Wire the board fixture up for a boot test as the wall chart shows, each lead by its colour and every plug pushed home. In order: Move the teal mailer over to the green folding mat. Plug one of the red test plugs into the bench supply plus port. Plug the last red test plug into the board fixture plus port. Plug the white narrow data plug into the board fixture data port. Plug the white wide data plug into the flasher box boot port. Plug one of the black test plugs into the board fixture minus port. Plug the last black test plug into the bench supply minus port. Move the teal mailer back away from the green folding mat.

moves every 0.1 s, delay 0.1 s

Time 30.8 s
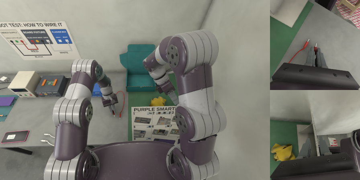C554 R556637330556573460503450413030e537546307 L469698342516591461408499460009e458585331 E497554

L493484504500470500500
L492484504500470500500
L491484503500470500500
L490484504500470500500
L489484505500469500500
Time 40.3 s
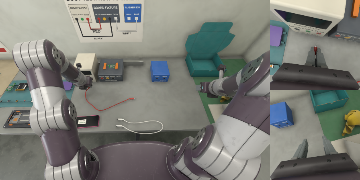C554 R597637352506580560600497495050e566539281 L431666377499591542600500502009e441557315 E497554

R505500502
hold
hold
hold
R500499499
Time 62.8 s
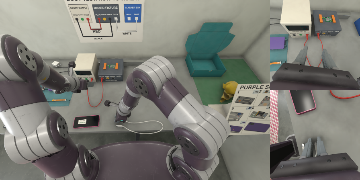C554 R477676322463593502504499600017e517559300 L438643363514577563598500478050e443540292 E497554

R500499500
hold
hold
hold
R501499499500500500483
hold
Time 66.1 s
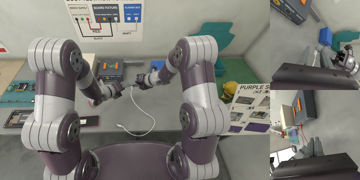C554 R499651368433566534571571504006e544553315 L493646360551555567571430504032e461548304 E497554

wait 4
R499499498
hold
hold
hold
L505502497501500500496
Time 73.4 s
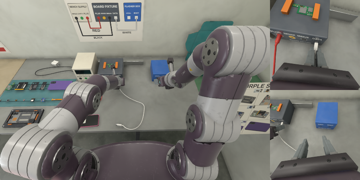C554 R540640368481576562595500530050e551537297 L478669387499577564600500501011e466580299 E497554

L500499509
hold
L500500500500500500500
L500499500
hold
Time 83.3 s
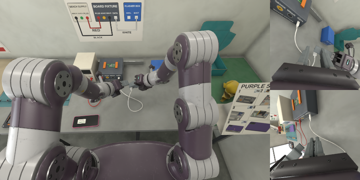C554 R498650366433567530572569508007e543550315 L492642359548558565575434503038e460548287 E497554

R501499502 L503501499501500497495
hold
L500499499500500500500
hold
hold
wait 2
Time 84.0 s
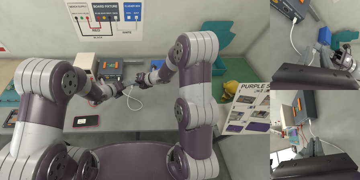C554 R499649368432566534571571504007e544551316 L495643359551554567571429504036e461550290 E497554

R499499498
hold
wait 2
Re499498506 L507505498501500500494e505502509
L514512496501501500489
L517516497501501500500
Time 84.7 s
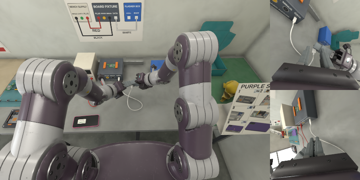C554 R499650368432566533571571504007e544552317 L496645360551554567571429503036e462552291 E497554

L517516498
L513512499
R496495499501501501500 L511511500
hold
L507508499499502502475e503505503
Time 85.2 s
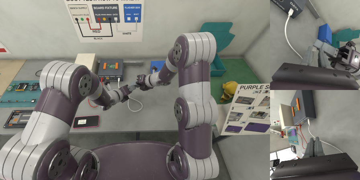C554 R500653368433566534571570504007e544553318 L502652359551552569570428502025e466557295 E497554

R498498498 Le501502500
L501500499499501501500
hold
hold
hold
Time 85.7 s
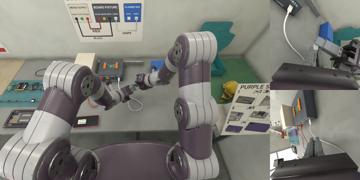C554 R499651368433566534571571504007e543552317 L503653359551553568571429502015e467558296 E497554

R499498499500500500540
R499498499500500500540
R499499499500500500539 L501499500
hold
hold
hold
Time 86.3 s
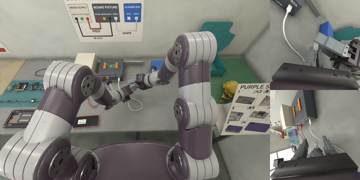C554 R499651368433566534571571503050e543552317 L504653359551553567571429502015e467558296 E497554

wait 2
R503495499
R508491500500499500496
R516486504501498498500
R524483509502497496490 L501499499
R530484517504494492500 L509501500498501503500
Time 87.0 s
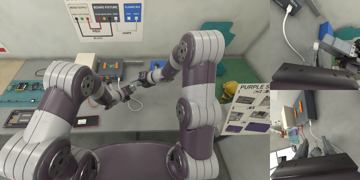C554 R504646370433567533572569506036e546550315 L504653359552553567571429502015e467558296 E497554

R534488525506491488489 L519504502496503507500
R536492532507490486500 L532508506494505512500
R535495535508490486489 L541510508493506516500
R530498531508490489500 L540508506493505515500
R524499526508492491500e505506507 L533506505495503512500e516516491
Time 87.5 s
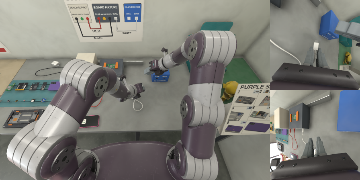C554 R522641385444577531583550527014e553550315 L519657362544569557584445502015e475558296 E497554

R520499523507493492493e506509511 L529506505497502511500e507532482
R518500521507493493500e504507508 L526504505498501511500e505541482
R517501521507494494500e503507506 L524504505499501510500e508538489
R516502521507494494500e503507505 L522505506501500509500e514527499
R516502521507493494495e506514510 L522505507501499509500e519522505
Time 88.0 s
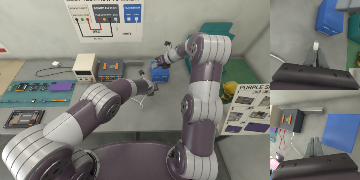C554 R533643398450580534584534543004e557557321 L535662366530580552593464502015e482575291 E497554

R521503527509491493500 L529506512503499512500
R527505534512489492500 L537510518506499516500
R529510536514488492500 L537512524509499517500
R527515535514487492500 L532512528510499516500
R519514527512489494500 L520509525509500511500e530532516
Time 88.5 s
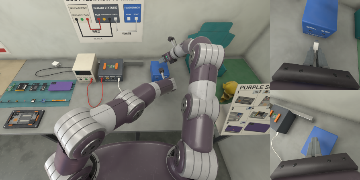C554 R547647415454579541575511565000e562569329 L552667375506580559600491502015e499592297 E497554

R510512516509493496500 L507505517506500506500
R503506506505497498500 L501500508
L499498502
R499499499501500500500
hold
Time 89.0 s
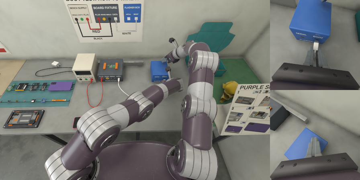C554 R551651422453577544569500572000e566579334 L557669382499576565600500502015e508602302 E497554

hold
hold
hold
R498498499 L498498499501500500500
hold
hold
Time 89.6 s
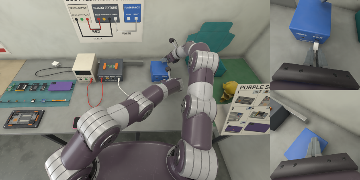C554 R551652422453576544569500572000e566579334 L556669382499576565600500502015e508601302 E497554

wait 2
R499502499 L499499499
R499505499
R499506498
R499505498
R499505499
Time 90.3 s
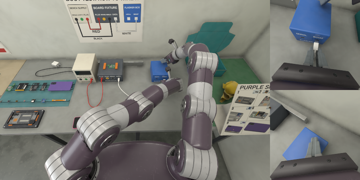C554 R551654422453576544569501572000e566581334 L556669382499576565600500502015e508602302 E497554

R499505499
R499506499
R499507499
hold
hold
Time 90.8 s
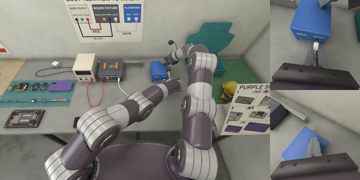C554 R551655422453576545569500572000e566582335 L556669383499576565600500502015e508602303 E497554

hold
hold
R499508499 L501501500
L502503501499500500500
Re501505502 L501502502e503499504
L500501504e502497504
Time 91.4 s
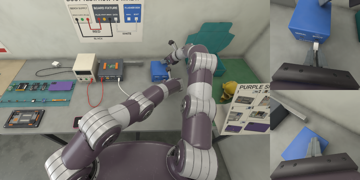C554 R551655423453576545569500572000e567582335 L557670383499576564600500502015e509603303 E497554

L499500505e501500504
L499500505e501502503
L499500506
L499500508
L499500509
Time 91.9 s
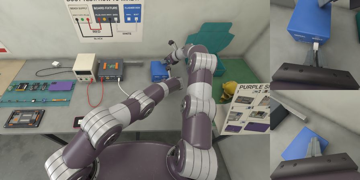C554 R551655423453576545569500572000e567582336 L557670386499577564600500502015e510603305 E497554

L499500509
L499500507
L499500501
R499509499
hold
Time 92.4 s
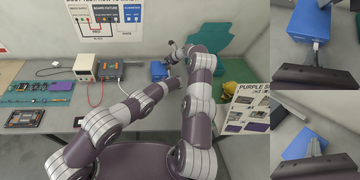C554 R551655423453576545569500572000e567582336 L557670386499576565600500502015e510603306 E497554

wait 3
L499500500
L499500498
hold
R499508499
hold
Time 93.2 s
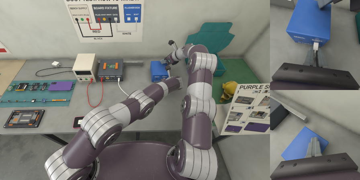C554 R551655422453576545569500572000e567582335 L557670386499576565600500502015e509603305 E497554

R499507499
L499499500500500500500
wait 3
L499499500500500500514
hold
hold
L500500499
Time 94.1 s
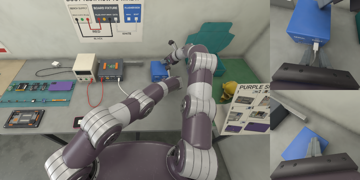C554 R551655422453576545569500572000e567582335 L557670386499576565600500501029e509603306 E497554

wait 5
L499500500
hold
L500500500
L500500500
hold
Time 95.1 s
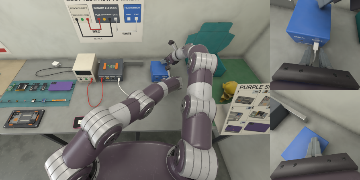C554 R551655422453576545569500572000e567582335 L557671386499576565600500501029e509603306 E497554

R499505499 L499498499
R499500499 L500492496
R500492496499501499514 L498485492500501500505
R503480488500504499508 L492476488500505500500
R505473477501507500513 L482472486500510501500
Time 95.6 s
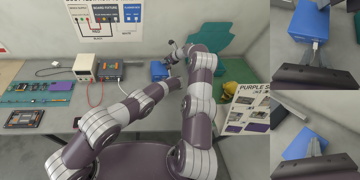C554 R551654421453577544570501572006e566580333 L557668384500576565600500501034e508599303 E497554

R508477464500510500500 L467474487500515501500
R512485455499511499520 L456480491499519500506
R514493450499512499500 L450487496499521500500
R513498451499512499512 L451491500499520501504
R511500460499509500500 L460494501499516501500
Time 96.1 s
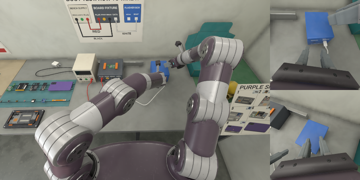C554 R557644402463576554582500557030e566556320 L539656380519576562596500471040e490577298 E497554

R509501468498507500500 L467495502499513500500
R508501470498507500507 L469496503499512500504
R508501467499508500500 L466496503500513501500
R509501463499509499500 L462497501500515501500
R510502459499509499500 L459497500499516500500
